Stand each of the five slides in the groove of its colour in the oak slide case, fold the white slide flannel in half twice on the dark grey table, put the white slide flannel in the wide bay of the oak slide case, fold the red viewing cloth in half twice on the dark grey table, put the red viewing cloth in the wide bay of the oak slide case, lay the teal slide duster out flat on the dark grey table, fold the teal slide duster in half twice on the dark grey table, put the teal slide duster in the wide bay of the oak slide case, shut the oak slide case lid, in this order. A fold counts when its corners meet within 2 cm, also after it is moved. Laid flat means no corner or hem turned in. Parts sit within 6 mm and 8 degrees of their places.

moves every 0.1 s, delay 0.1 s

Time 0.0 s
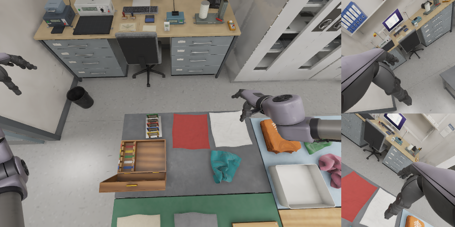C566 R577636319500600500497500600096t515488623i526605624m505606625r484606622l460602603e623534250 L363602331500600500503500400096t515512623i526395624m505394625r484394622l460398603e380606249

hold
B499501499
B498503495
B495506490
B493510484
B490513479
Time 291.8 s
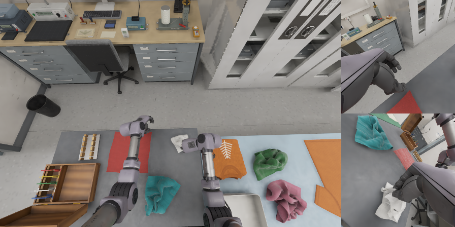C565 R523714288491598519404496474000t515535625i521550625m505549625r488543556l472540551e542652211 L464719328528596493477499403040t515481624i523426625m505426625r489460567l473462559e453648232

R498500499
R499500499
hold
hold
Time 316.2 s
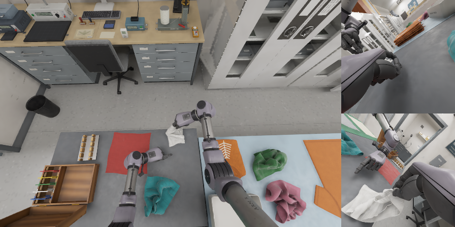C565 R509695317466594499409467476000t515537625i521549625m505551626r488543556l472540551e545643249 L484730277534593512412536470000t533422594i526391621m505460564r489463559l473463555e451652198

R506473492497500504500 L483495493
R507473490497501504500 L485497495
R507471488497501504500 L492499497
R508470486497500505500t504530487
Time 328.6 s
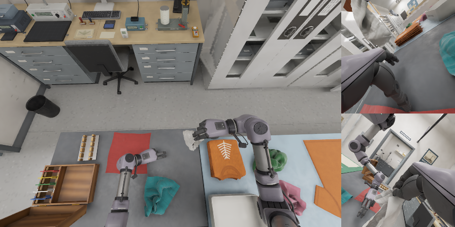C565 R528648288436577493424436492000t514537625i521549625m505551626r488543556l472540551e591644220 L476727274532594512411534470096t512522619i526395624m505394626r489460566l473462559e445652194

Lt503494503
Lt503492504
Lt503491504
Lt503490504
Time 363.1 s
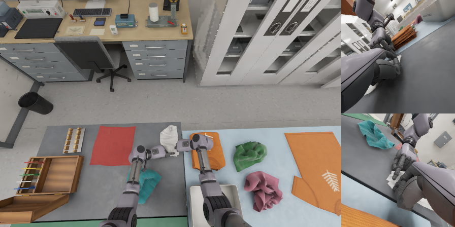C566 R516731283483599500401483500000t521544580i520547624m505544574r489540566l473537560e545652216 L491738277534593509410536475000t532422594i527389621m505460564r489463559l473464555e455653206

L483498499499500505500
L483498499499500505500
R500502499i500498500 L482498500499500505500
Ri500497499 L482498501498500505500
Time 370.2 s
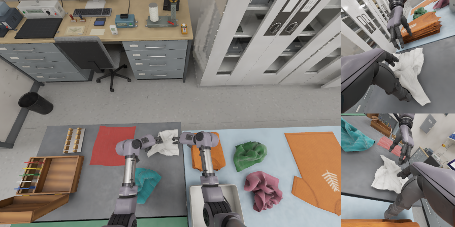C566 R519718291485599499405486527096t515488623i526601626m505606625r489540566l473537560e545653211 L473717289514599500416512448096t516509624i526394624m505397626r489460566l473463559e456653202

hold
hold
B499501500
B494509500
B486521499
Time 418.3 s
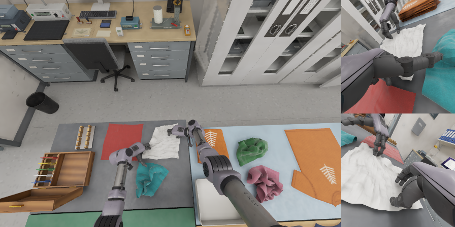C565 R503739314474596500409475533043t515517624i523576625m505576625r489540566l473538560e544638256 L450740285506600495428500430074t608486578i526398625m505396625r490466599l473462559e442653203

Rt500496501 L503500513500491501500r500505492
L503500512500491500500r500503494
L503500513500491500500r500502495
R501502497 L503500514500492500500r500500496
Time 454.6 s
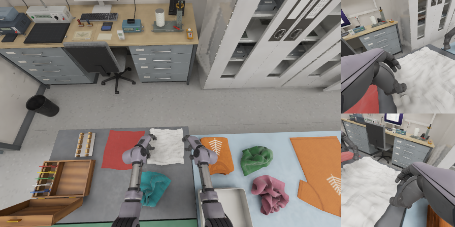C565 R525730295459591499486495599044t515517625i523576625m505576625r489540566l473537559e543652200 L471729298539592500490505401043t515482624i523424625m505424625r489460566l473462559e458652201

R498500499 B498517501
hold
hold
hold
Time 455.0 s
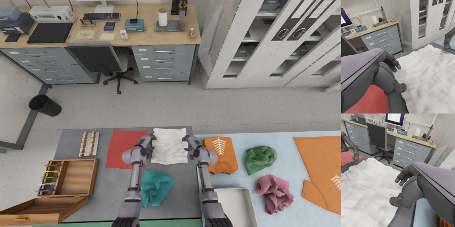C566 R526728291458591499486495599044t515517625i523576625m505576625r489540566l473537559e545650196 L472727294539592500490505401043t515482624i523424625m505424625r489460566l473462559e460650197

hold
hold
hold
R500503501500500499500 L500504500500500501500
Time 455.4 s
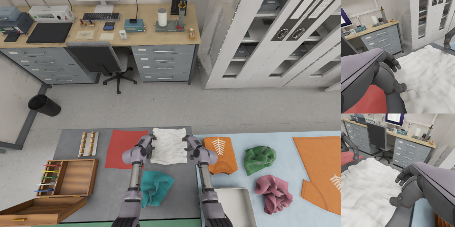C566 R527728291459591499486495599044t515517625i523576625m505576625r489540566l473537559e545650196 L473727294539592500490505401043t515482624i523424625m505424625r489460566l473462559e460650197

R500507501500501497500 L500507501500499502500
R500509502500501496500 L500510501500499503500
R499511502500502496500 L500511501500499503500
R499511502500502496500 L500512500500499504500
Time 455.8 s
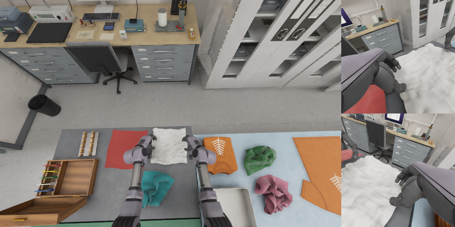C566 R527730292462592499487496599044t515517625i523576625m505576625r489540566l473537559e544650197 L473730294537593501491504401043t515482624i523424625m505424625r489460566l473462559e461650198

R499511501500501496500 L499512501500499504500
R500510502500501496500 L500511501500499503500
R500508502500501496500 L500508501500499502500
R500506501 L500506500
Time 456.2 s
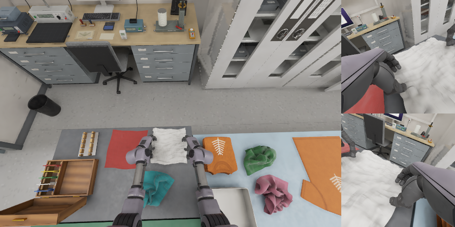C566 R527735293467594500489496599044t515517625i523576625m505576625r489540566l473537559e542650200 L473735295532595501492504400043t515482624i523424625m505424625r489460566l473462559e462650201

R500504500 L500505500500500501500
R500504500 L500504500
R500503500 L500503500
R500503500 L500503500
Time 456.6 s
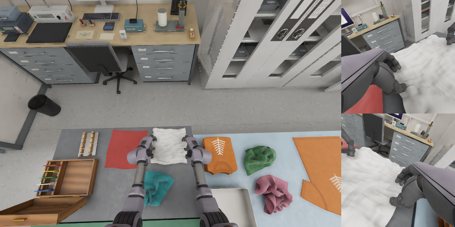C566 R527737293469595500489497599044t515517625i523576625m505576625r489540566l473537559e542650201 L473737295531595501492504400043t515482624i523424625m505424625r489460566l473462559e462650202

R500503500 L500503500
L500502500
Lm500500501
hold
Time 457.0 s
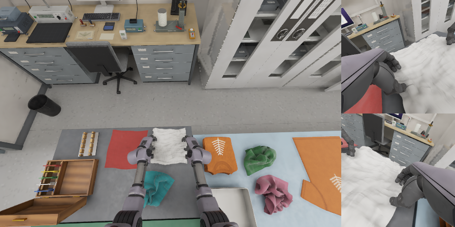C566 R527738293469595500489496599044t515517625i523576625m505575625r489540566l473537559e542650202 L473738295531595502492504400043t515482624i523424625m505425625r489460566l473462559e462650203

hold
Rt500504500i500496500m500497501 Lt500496500i500503500m500502500
Rt500505500i500495500m500496501 Lt500495500i500505500m500504500
Rt500505500i500495500m500495500 Li500505500
Rt500505500i500495500m500495500 Lt500496500i500505500m500504500
Rt500505500i500495500m500495500 Lt500496500i500505500m500504500
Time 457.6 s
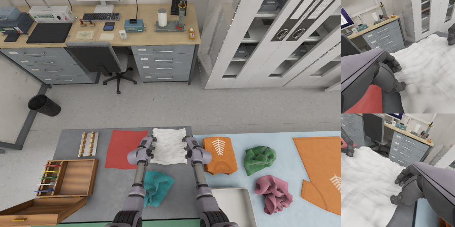C566 R527738293469595500489496599034t515522625i523571625m505571625r489540566l473537559e542650201 L473738295531595502492504400034t515478624i523429625m505428625r489460566l473462559e462650202

R500502499t500505500i500495500m500495500 Lt500496500i500505500m500504501
Rt500505500i500495500m500495500 Lt500496500i500505500m500504501
Rt500505500i500495500m500496500 Lt500496500i500505500m500504500
Rt500505500i499495500m500496501 Lt500496500i500505500m500505500
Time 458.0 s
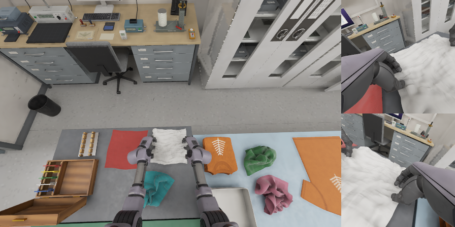C566 R527738294469595500489496599022t515528625i522564625m505565625r489540566l473537559e542650202 L473738295531595502492504400025t515473624i522435625m505432625r489460566l473462559e462650202

Rt500505500i499495500m500496501 Lt500496500i500505500m500505500
Rt500505500i499494500m500496501 L500502498t500496500i499505500m500504500
Rt500505500i499494500m500495500 Lt500496500i499505500m500505500
Rt500505500i499494500m500495500 Lt500496500i499506500m500504500
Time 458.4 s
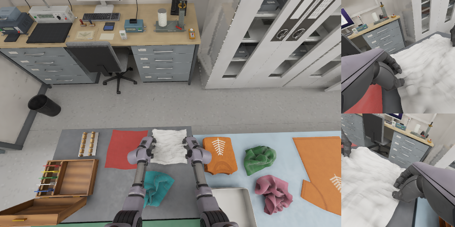C566 R527738294469595500489496599010t515534625i521558626m505560625r489540566l473537559e542650202 L473738295531595502492504400014t515468624i521442626m505437625r489460566l473462559e462650202

Rt500505500i499494500m500495500 Lt500496500i499506500m500504501
Rt500505499i499494499m500496500 Lt500496500i499506500m500504501
Rt500506499i499494498m500496500 Lt500495500i499506499m500504501
Rt500506500m500496501 Lt500495500i500506498m500505500
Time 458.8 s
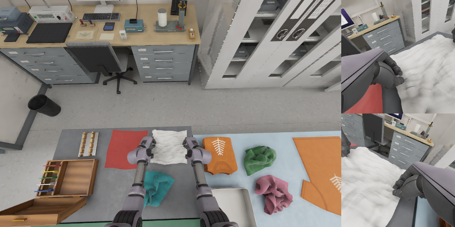C566 R527738294469595500489496599000t515539625i521551626m505554625r489540566l473537559e542650202 L472738295531595502492504400003t515464624i521448626m505442625r489460566l473462559e462650203

Rm500496501 Lt500495500m500505500
Rt500502499m500496500 Lt500494500m500505500
Lt500493500m500505501
Rt501516495i500496498m500495497r500500499l500500499 Lt500492499m500504500
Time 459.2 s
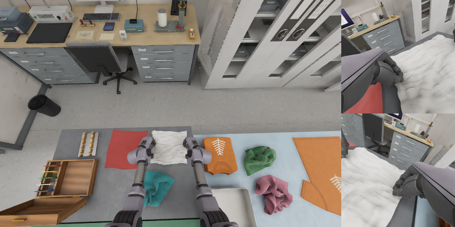C566 R527738294469595500489496599000t515539626i521549625m505551626r489540566l473537559e542650202 L472738295531595502492504400000t515460625i521451625m505449625r489460566l473462559e462650203

Rt503526491i499492497m500492495r500500497l500500498 Li500500501m500501500
Rt504533486i499488495m500488493l500500497 Lt502483495i500506498m500505497r500500498l500500499
Rr500500497 Lt503474490i499512495m500510494r500500497l500500497
Rr500500497l500500498 Lt504469486i499514494m500514493r500500497
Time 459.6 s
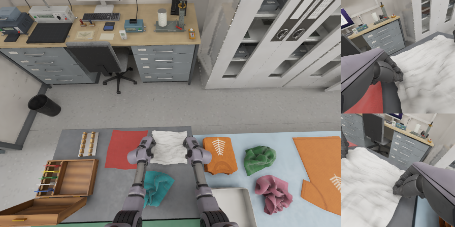C566 R527738294469595500489496599000t515541625i521549625m505552625r489540563l473537557e542650202 L472737295531595502492504400000t514459626i521451625m505449626r489460566l473462559e462650203

Rl500500498 Lt505469486i499513494r500500497l500500498
Rr500500497l500500498 Lm500514493r500500497l500500498
Rl500500498 Lr500500497l500500498
Rr500501497l500501498 Lr500500497l500500498
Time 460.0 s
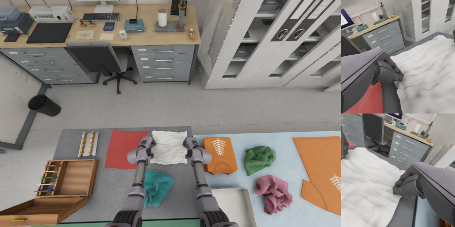C566 R527738294469595500489496599000t515541625i521549625m505552625r489540560l473537555e542650202 L473737295531595502492504400000t513458625i520453624m505449625r489460562l473462556e462650203

Rl500501498 Lr500499497l500499498
Rr500501498 Lr500499497l500499498
Rr500501499l500501499 Ll500499498
Rr500501499l500501499 Lr500499498l500499498
Rr500501499
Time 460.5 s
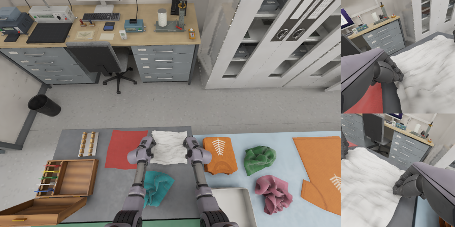C566 R527738294469595500489496599000t515541625i521549625m505552625r488542556l473539552e542650202 L473737295531595502492504400000t513458625i520453624m505449625r488459557l473461552e462650203

Rl500501499 Lr500498499l500499499
R500501498r500501500 L500502497
R500499498 L500500497
R500496498 L500497497
R499494499t503527489i499490496m500489495 L500495498t505472489i499510496m500512494
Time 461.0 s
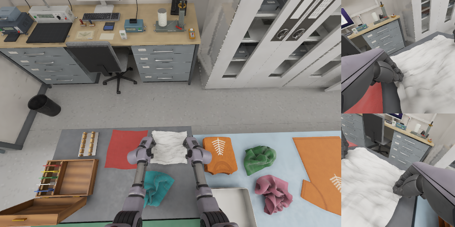C566 R527737293469595500489497599000t515542625i521549625m505552625r488543556l472540551e542650201 L472737295531595501492504400000t513458625i520453624m505450626r488457556l472460551e462650202

R500492500t502519493i499494497m500493497 L500492500t504479493i499506498m500508496
R500489500501501502500t502516495i500495498m500494498 L500489500501499499500t504482494i500505498m500507496
R500485500502501502500m500494497 L500486499502499498500m500507497
R500484499502501502500 L500485499502499497500
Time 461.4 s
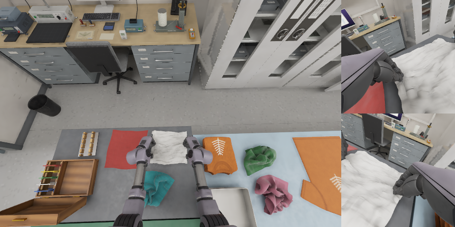C566 R527733293468595501490496599000t515541626i521550625m505552626r488543556l472540551e541649199 L473733294532595502493505400000t513458626i520452625m505450626r488457556l472460551e462650200

R500488500501501502500 L499488500
hold
R500499500
hold
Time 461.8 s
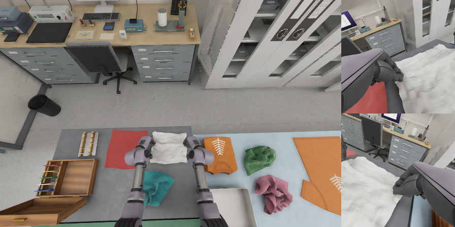C566 R527729293466594502491494599000t515542626i521550626m505552626r488543556l472540551e541649196 L472729294534594504494506400000t513459626i520452625m505450626r488457556l472460551e463650197

hold
hold
R501494502501500502500 L500494502500499497500
R501487505501500505500 L500487503501499495500
R501483506501500506500 L499483504501500494500
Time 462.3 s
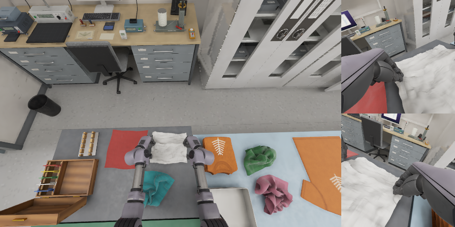C566 R527728293465594503491493599000t515542626i521550626m505552626r488543556l472540551e541649196 L472728295535593504495506400000t513459626i520452625m505450626r488457556l472460551e462650197

R501481507501501507500 L499481505501500493500
R501479508501501508500 L498478505502500492500
R501478508501500508500 L498477505502499492500
R501476508501500507500 L499477506501499493500
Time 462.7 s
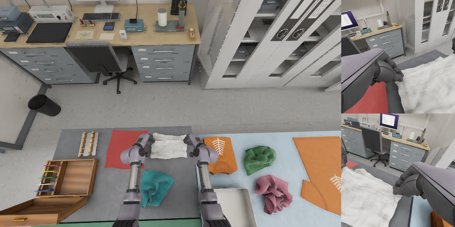C566 R527721296457590505493491599000t515542626i521551626m505552626r488543556l472540551e544650195 L472721297543590506496509400000t513459626i520452625m505450626r488457556l472460551e459650195

R501476508501501506500 L499476507500500495500
R501475509 L499475508500500497500
R500477508 L499477507
R500478508 L500478507
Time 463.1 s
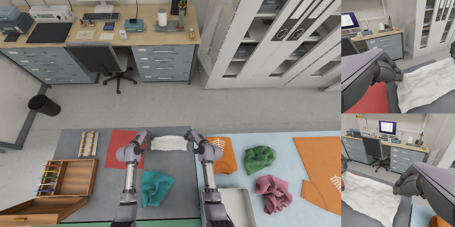C566 R527709300449586506494489599000t515542626i521551626m505552626r488543556l472540551e546650195 L472709300551586507497510401000t513459626i520452625m505450626r488457556l472460551e458650195

R500480508 L500480506
R500482507 L500483505
R499485505 L500486504
R500491503 L500491503
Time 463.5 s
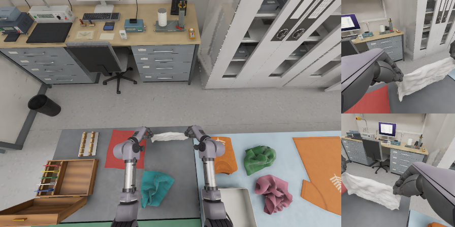C566 R527700303449586506494489599000t515542626i521551626m505552626r488543556l472540551e545650197 L472700302551586507498510401000t513459626i520452625m505450626r488457556l472460551e459650196

hold
hold
hold
hold
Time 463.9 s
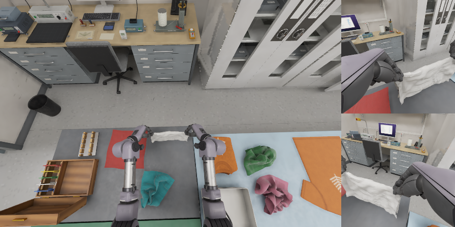C566 R527698304449586506494489599000t515542626i521551626m505552626r488543556l472540551e544650197 L472698303551586507498510401000t513459626i520452625m505450626r488457556l472460551e460650196

hold
hold
hold
hold
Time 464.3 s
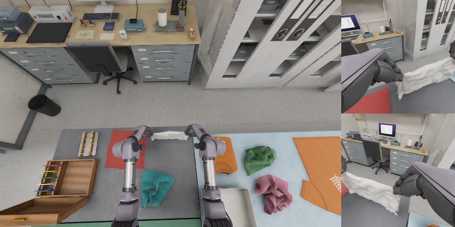C566 R527698304449586506494489599000t515542626i521551626m505552626r488543556l472540551e544650197 L472698303551586507498510401000t513459626i520452625m505450626r488457556l472460551e460650196

hold
hold
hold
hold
